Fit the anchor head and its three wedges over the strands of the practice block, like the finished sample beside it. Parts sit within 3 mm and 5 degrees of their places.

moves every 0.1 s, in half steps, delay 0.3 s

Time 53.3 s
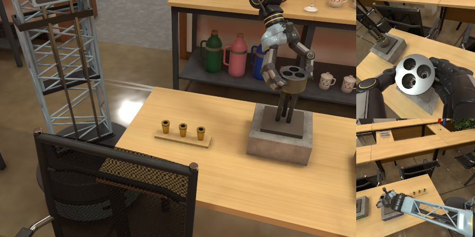C537 R583636482527571435404519482079t500450676i530539678m500552678r470545678e498546613

R497508503e499508504
R497506503e501508502
R497510503e501510502
R497522503e500514500
R495536504e501522497
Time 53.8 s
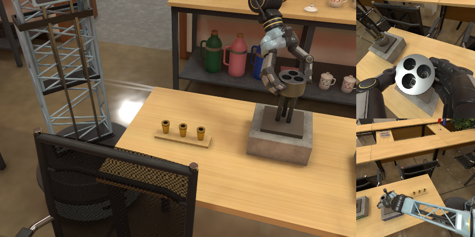C537 R582640482527571434404519482079t500450676i530539678m500552678r470545678e498548613

R495544504e501528497
R496542501
R494544502
R497542503
R497536505
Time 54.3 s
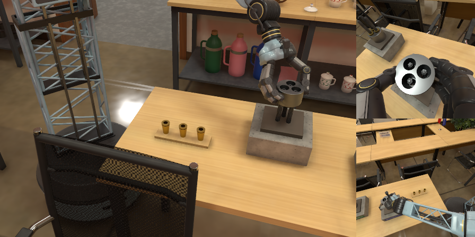C537 R583650482527571435404519482079t500450676i530539678m500552678r470545678e498555612

R497526505
R497516503
R497508503
hold
hold
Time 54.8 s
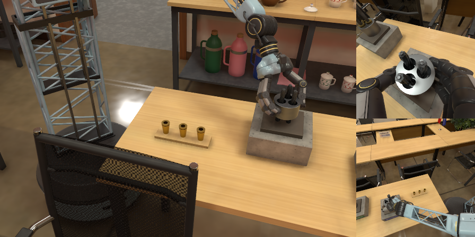C537 R582662482527571434404519481079t500450676i530539678m500552678r470545678e499564610

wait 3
Ri500487497r500512500
Rr500513500
Rt500522496r500513500
R494494502i500485498r500513500
Rm500485499r500511500
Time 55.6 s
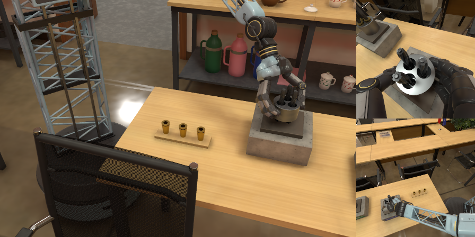C537 R583664482527571434404519481079t500451676i530540678m500553678r470547678e499566610

Rt500519497r500504500
hold
hold
hold
Rr500509500
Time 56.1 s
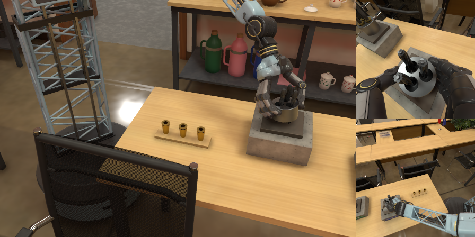C537 R583663482527571435404519481077t500453675i530538679m500554678r470558678e499565609

Rr500510500
Rr500513499
Rr500513499
Rr500513498
Rr500513498
Rr500513498
Rr500513498
Rr500513497
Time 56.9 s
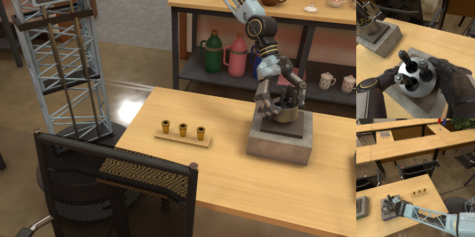C537 R583663482527571435404519481077t500454675i530538679m500554678r470567677e499565609

hold
hold
R495498504r500513496
R495494504
R495492504r500510497
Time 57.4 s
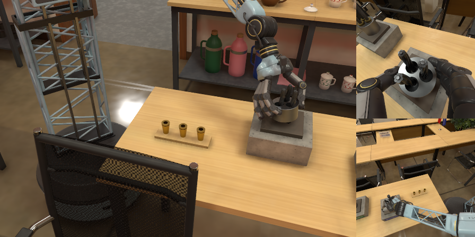C537 R583663481527571435404519481077t500453675i530537679m500554678r470581674e499565609

R495492504r500507498
Rr500505499
R495492504r500505499
hold
hold
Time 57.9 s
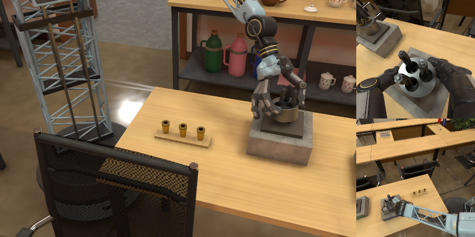C537 R583663481527571435404519481077t500453676i530537679m500554678r470595671e499564609

Rr500496504
Rr500504499
Rr500507497
Rr500509496
Rr500507497
Rr500505498
Rr500505497
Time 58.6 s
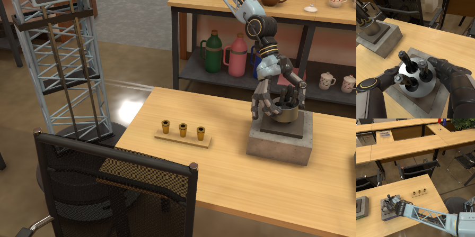C537 R583663481527571435404519481077t500454676i530537679m500554678r470603669e499564609

Rr500505497
hold
hold
R495498504
R495504504
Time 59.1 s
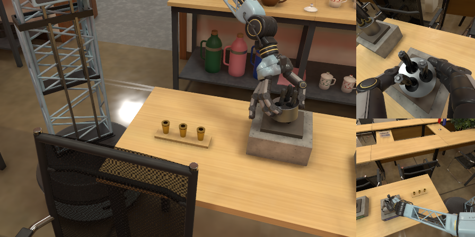C537 R583662481527571435404519481077t500454676i530537679m500554678r470612665e499564609

R495510506
R495516504
R495520504
R495520504
hold
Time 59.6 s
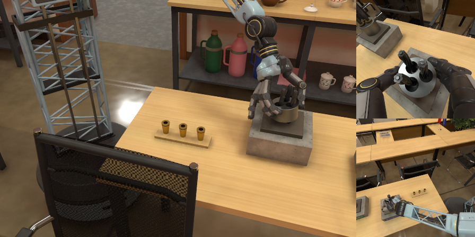C537 R583663481527570435404519481077t500454676i530537679m500554678r470613664e499565609

hold
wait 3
Rt500480499i500513501m500512499r500503498
Rm500513499r500503499
R495504506t500481499i500513501m500513499
R498512501t500485499i500513500m500505500r500503499
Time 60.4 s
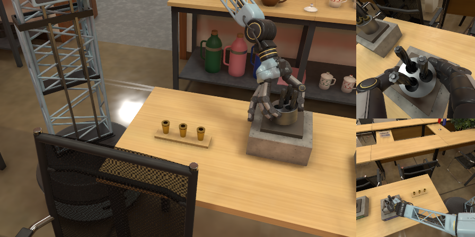C537 R583665481527571435404519481077t500453676i530537679m500554678r470613664e499567609

R497510499500500500500t500495500i500513499m500499500r500504497
Rt500500501i500513500m500497501r500505497
R500498500t500503501i500513499r500505496
Rt500503501i500512499r500505497
Ri500511498m500499500r500504496
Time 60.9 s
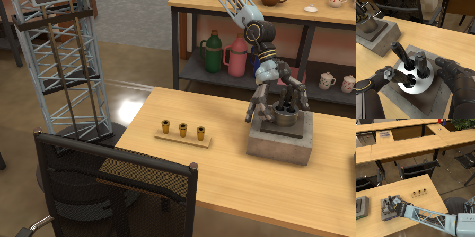C537 R582667482527571434404519481111t500432675i530558679m500565678r470619661e499568609

Ri500508499
Ri500506500
Ri500504500
Ri500504500
Ri500504500
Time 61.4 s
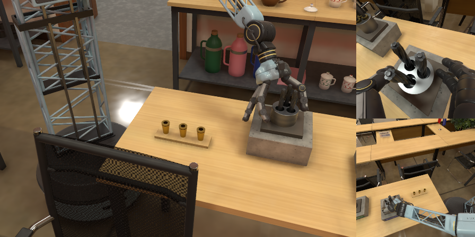C537 R582667482527571435404519481105t500435676i530576678m500563678r470626655e499568609

R500500500
R500502500
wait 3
R498486501498498501500
R497474503495494504500
R496466508490490507500
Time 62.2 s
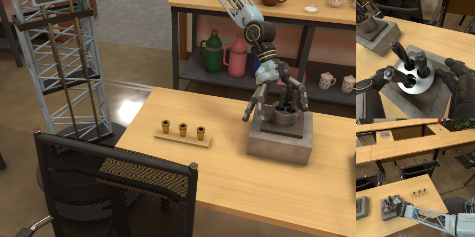C537 R582667482527571435404519481105t500435676i530581678m500563678r470626655e499568609

R495470510487486511500
R497472511485486511500
R494476508487488511500
R496482508490492507500
R497488503493494504500
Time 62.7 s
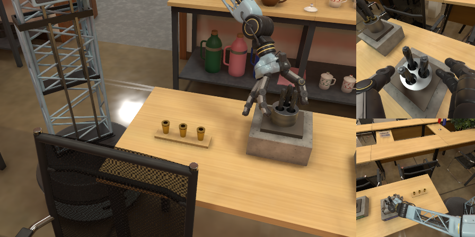C537 R582661483529567432405512472105t500435676i530581678m500563678r470626655e498564613

R498496501
hold
hold
hold
Rt500496501i500507498m500504501
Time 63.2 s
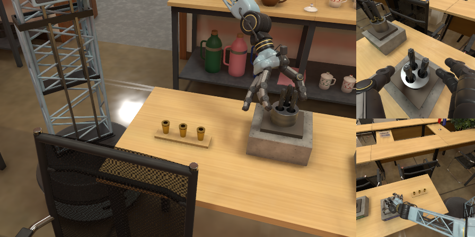C537 R581657484530564429406505465105t500435676i530581678m500563678r470626655e498563617

Rt500488503i500522493m500511502r500499501
Rt500480502i500529489m500521501
Rt500478499i500528486m500522499r500499502
Rt500484498i500524485
Rm500507499
hold
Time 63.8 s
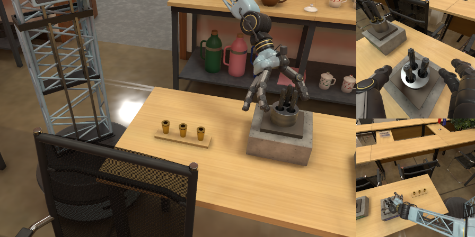C537 R581657484530564429406505466129t500424678i530601672m500575680r470625656e498563617

hold
R474494510500498500500t500501500m500498500
R447490519498494501500t500505500m500494500
R433490521498492501500t500508500m500492500
R432496517498492501500t500510499m500491499
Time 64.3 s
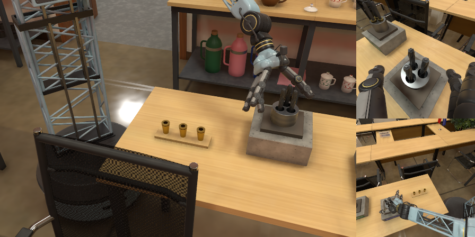C537 R581657484530564429406505466153t500408676i530625657m500591678r470625657e498563617

R435498514498494501500t500510499m500490499
R425502513498492501500t500508499m500490499e489398447
R407508513498490501500t500507500m500490500e487400425
R396518508498488501500t500506500m500490500e483406407
R390524505496488501500t500507499m500489500e484430411
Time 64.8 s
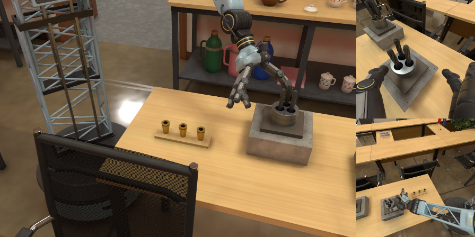C537 R566656489534563430409504459136t500419676i530625657m500578678r470625657e497538613

R388528504496488501500t500507499m500489500e489458420
R387530502498488501500t500508499m500489500e493478431
R386532498498488501500t500508500m500489500e497496438
R386534496498490501500t500508500m500488500e500510446
R386534498497490499500t500509500m500488500e503522444
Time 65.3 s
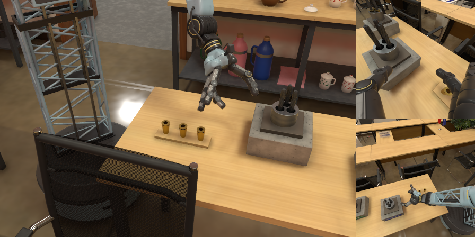C537 R540661493541560432414502449109t500430676i530625657m500562678r470625657e493518594

R388534498497490499500t500509500m500488500e506534452
R388534498498490501500t500510500m500489500e508544453
R386534498498490501500t500509500m500489500e509554455
R392530498497492499500t500509500m500495500e509558455
R403530499497492499500t500510500m500495500e508562460
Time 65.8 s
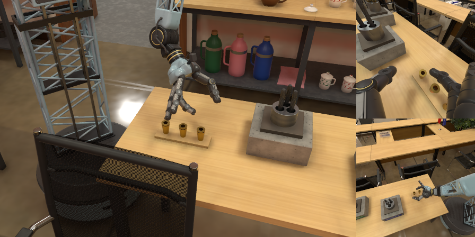C537 R512669494548559435419501441080t500441676i530625657m500544678r470625657e493521580

R422522499t500511500e507550468
R445516499498496501500t500512500
R468510498t500503500
R483506499t500504499i500499501m500491498r500498502
Rt500501500i500500499m500499500r500500499
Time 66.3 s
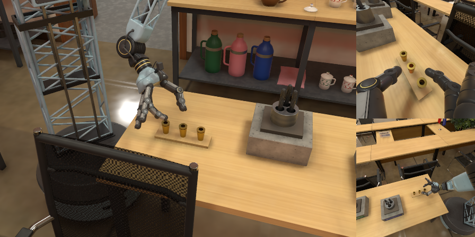C537 R485676494553558438424500435054t500456676i530625657m500533678r470625657e495537569

Rt500505500
Ri500501499m500504501r500501499
Rt500501500m500501500r500503497
Rt500505499i500502498m500491498r500502499
Rt500502500i500504496m500501500r500504496
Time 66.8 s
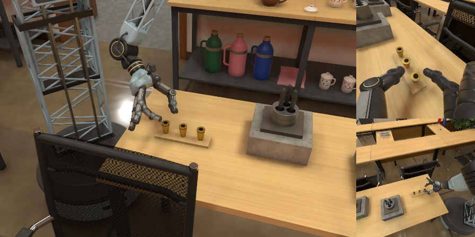C537 R482678494553558438424500434046t500461676i530622660m500530678r470622660e495538568

Rr500503497
R500506500t500501500i500504496m500503501
R499520496m500497500
R496530495t500504499i500501499m500491498r500496504
R497532497t500502500i500504496m500500501r500501500e503538495
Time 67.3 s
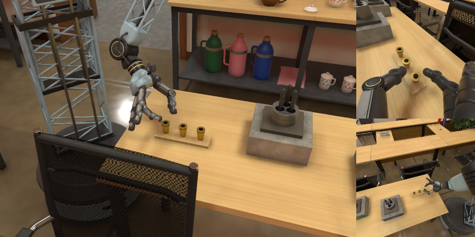C537 R482678494553558438424500434042t500465675i530621660m500530677r470624657e495538568

R500528500t500501501m500503501e504530501
R499524503e503528501
R498516501
hold
hold
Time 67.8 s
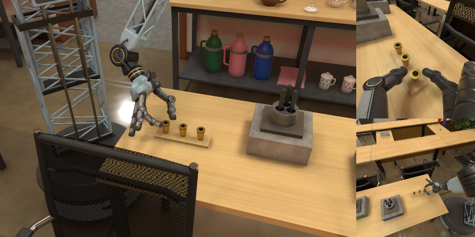C537 R481684494554558438425500434038t500468675i530620662m500528678r470624658e496545566

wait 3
R499500498t500504500m500497500
R499502498t500506500m500495500
Rm500495500
Rt500506500m500495500
Rt500506500m500495500
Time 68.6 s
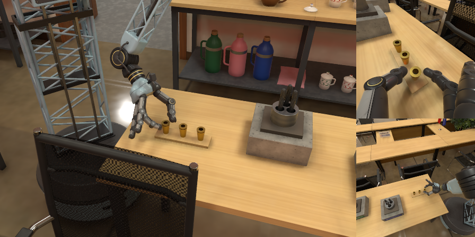C537 R481686494553558438424500434039t500468676i530620661m500530678r470624658e496547566

Rt500506500m500495500
Rt500503499m500495499
Rt500507497i500502498m500487495r500498502
Rt500513494i500498502m500479491r500494505
Rt500514495i500495504m500478491r500490508
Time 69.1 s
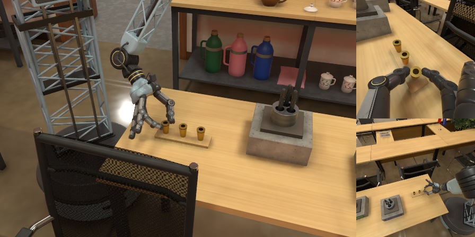C537 R481686493553558438424500434026t500475677i530620662m500524679r470624658e496547566

Rt500515495i500494505m500478492
Rt500514495i500493505r500492506
Rr500492505
Ri500497502r500492505
R500496500r500492505
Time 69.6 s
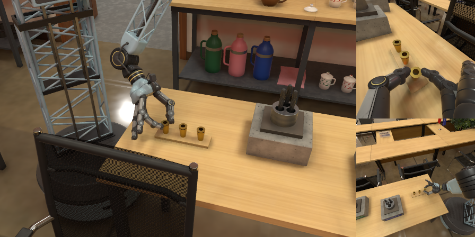C537 R481687493553558438424500434023t500476675i530615666m500522678r470615665e496548566

R500480500i500501499r500492505
R500464500
R500462500e495466506
R497470499e498472507
R500484500
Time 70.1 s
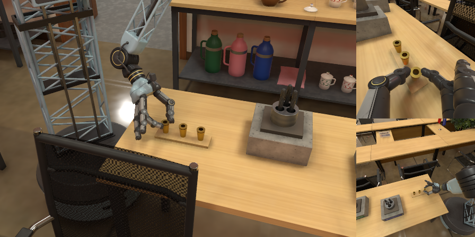C537 R481685493553558438424500434023t500476675i530606672m500522678r470604672e496546566

hold
R498500501
hold
hold
R518482498
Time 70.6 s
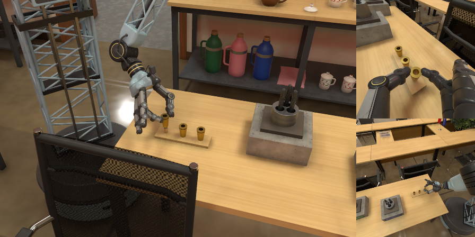C537 R481679493553558438424500434023t500476675i530603674m500522678r470600675e495540567

R541462496
R564444490e489424526
R576438488500502500500e486416534
R589434489e482414537
R590436486e482420535
R590440486501502502500e481430533
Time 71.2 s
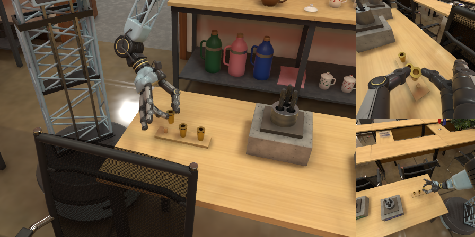C537 R488673492553558438424500435023t500476675i530603674m500522678r470600675e494531569

R592442486e481440531
R594444487501502502500e482448531
R594444487e484458530
R594444487500502500500e486464530
R592444486498504501500e488470527
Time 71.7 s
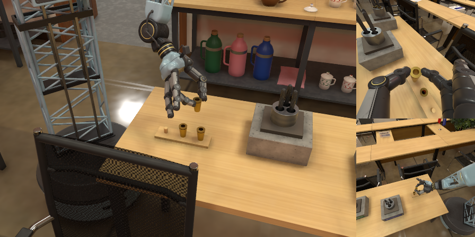C537 R514656488552558437423499436023t500476675i530603674m500522678r470600675e489509580

R591442484e491476526
R592442486501502502500e493482525
R593444487e495488525
R593446487
R597450488500502500500
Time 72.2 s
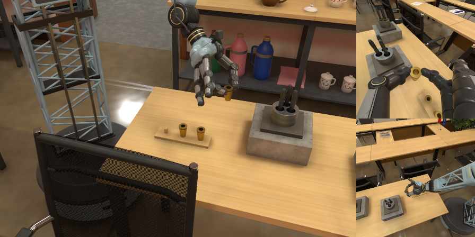C537 R538642484550558436422498438023t500476675i530603674m500522678r470600675e486502586

R598456486
R602468491
R603480493
R593492496
R579502498
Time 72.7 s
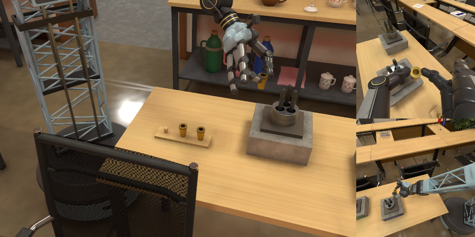C537 R563629480548559435421498439023t500476675i530603674m500522678r470600675e487505591

R556506499
R536506501
R516504499
hold
hold
